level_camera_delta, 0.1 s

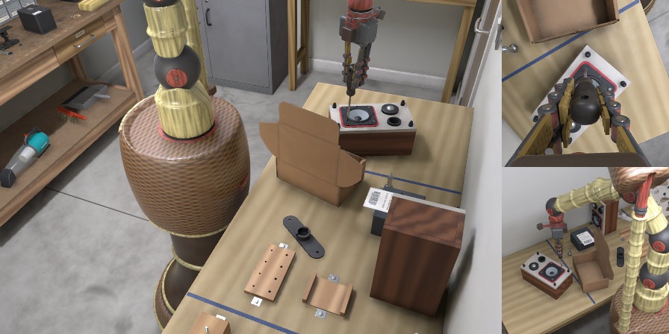R 247 667 1117, -1 100 -1, -64 0 77, 29. Base. Camera 935, -5 66 75, 100 7 0

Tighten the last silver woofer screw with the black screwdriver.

R499507499500547500492 B500500500
